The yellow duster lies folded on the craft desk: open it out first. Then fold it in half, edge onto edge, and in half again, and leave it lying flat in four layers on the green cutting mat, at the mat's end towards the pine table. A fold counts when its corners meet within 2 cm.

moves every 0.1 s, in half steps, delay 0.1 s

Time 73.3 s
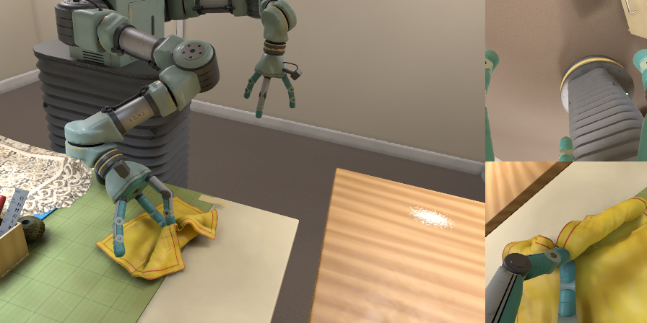C530 R477619388576547456440577478068t500496644i594555629m491507645e480560454 L527599506500600500471500404142t500582647i571459647m429459647e517538575

R496496502
R488498503497504497500
R474498505495508493500
R455498511492514491500
R438498513491516489500
R437498516493514490500
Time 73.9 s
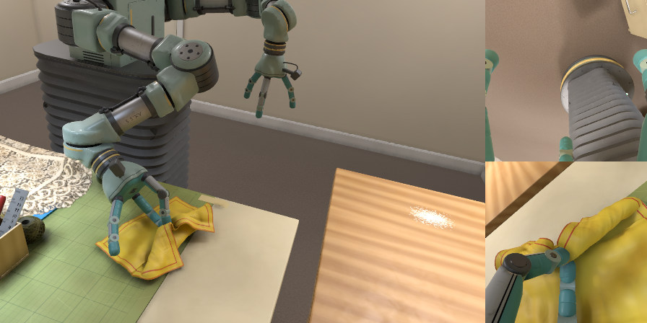C530 R474620388576544452441578478068t500496644i594555629m491507645e479559452 L527599506500600500471500404142t500582647i571459647m429459647e517538575

R443498515495510493500
R463498511498506496500
hold
R493496505
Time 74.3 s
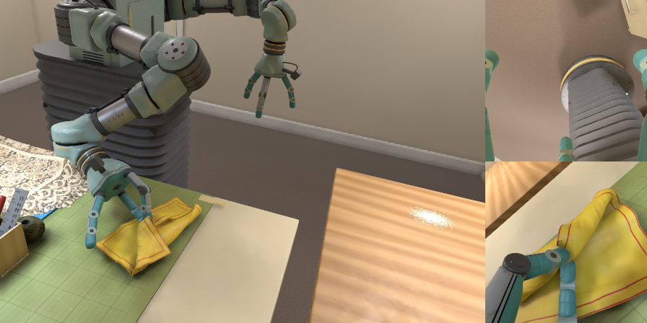C530 R465620390574539445443579480068t500496644i594555629m491507645e474557444 L527598506500600500471500404142t500582647i571459647m429459647e517538575

hold
hold
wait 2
R488496503
R476496506500502500500
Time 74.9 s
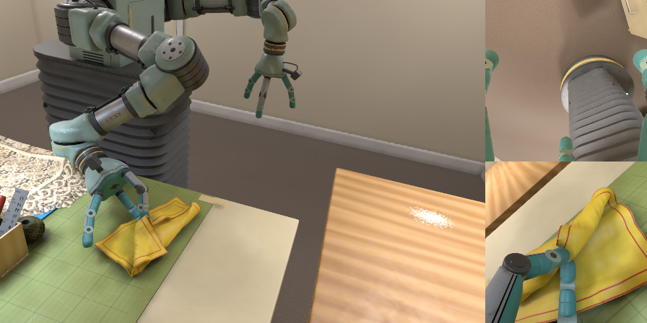C530 R464620390574539445443580480068t500496644i594555629m491507645e473556443 L527599506500600500471500404142t500582647i571459647m429459647e517538575

R462498507501504502500e485502480
R453498511501506502500e481502475
R452498510501506502500
R461498510
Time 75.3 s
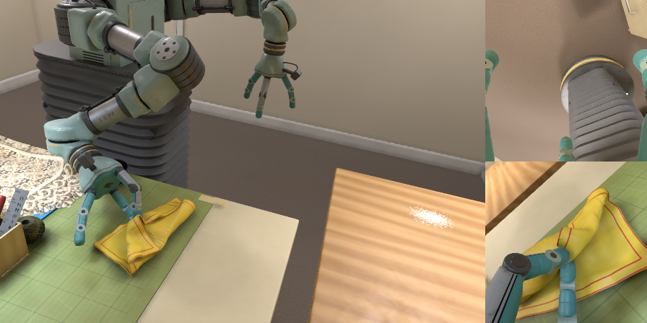C530 R458620391572540444442579481068t500496644i594555629m491507645e470556438 L527599506500600500471500404142t500582647i571459647m429459647e517538575

R474496506
hold
hold
hold
